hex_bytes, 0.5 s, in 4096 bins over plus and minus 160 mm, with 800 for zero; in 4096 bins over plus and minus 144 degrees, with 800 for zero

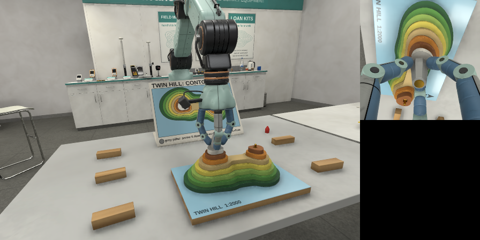R 85 192 438, 0 100 -1, 8 1 100, 23, tips 0 -20 148, 16 9 148, -17 10 147. Base. Camera 1128, -1 28 96, 100 5 0

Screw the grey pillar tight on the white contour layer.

8008087FE80080081CF328008177BC7B47D77A983B7D27AC800800800
